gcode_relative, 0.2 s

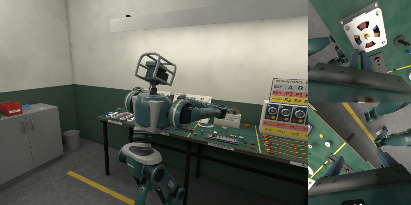R 319 -41 127, 2 0 -100, -97 26 -2, 100. L 401 163 83, 2 -1 -100, 93 -37 3, 9. Base. Camera -785 -731 611, 72 65 -23, 67 -74 2

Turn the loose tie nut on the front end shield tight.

T2 G91 G1 X0.0 Y0.0 Z0.0 A0.5 B-0.2 C-17.8 S0.0
